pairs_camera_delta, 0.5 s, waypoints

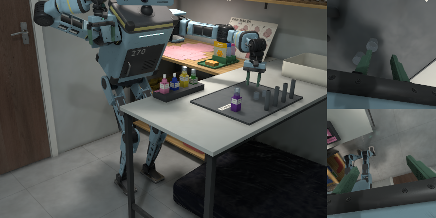R -301 -337 1786, 0 92 39, -80 23 -55, 110. L 479 -136 1950, -1 92 40, -90 -18 39, 43. Base. Camera 736, 0 -92 -40

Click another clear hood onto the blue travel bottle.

R: position x=+0 y=+0 z=+0 | L: position x=+22 y=+26 z=-2 rotation rx=-0.3 ry=-3.5 rz=-2.1 | base forward=+0 left=+0 turn_left=+0.0
